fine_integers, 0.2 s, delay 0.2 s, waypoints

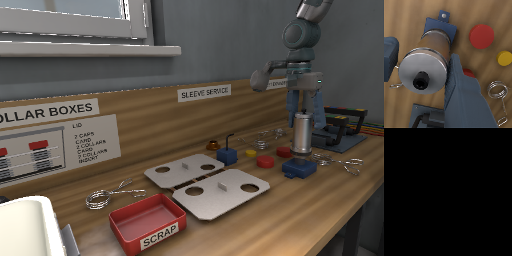R 475 -159 929, 0 1 -100, 94 -33 0, 63. Camera 360 553 1099, 55 -80 -25, -83 -56 -4
47549,-15859,92877,-25554,-18157,-42,6272

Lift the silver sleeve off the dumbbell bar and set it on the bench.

47506,-15844,92907,-25550,-18318,-96,2415
